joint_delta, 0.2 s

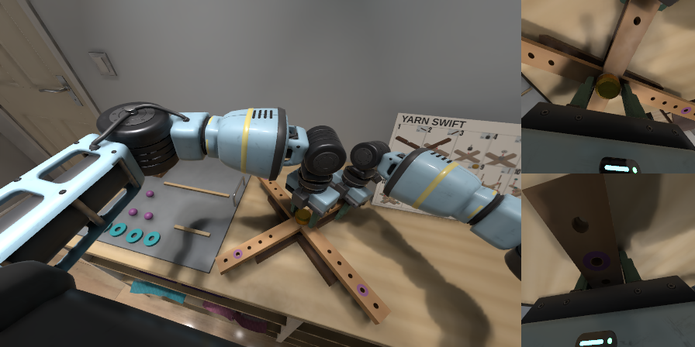R joints 106 25 -85 71 94 -85 -88, 573 -127 22, -16 18 -97, -73 -68 0, 40. L joints 121 8 -97 89 94 -84 42, 480 -27 94, 0 0 -100, -61 -79 0, 50. Torso joints 400. Base. Head 14 43. Camera 197 20 490, 71 17 -68, 24 -97 0

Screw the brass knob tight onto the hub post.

R500500500500500500499498 L500500500500500500500495 B500500500 E499499
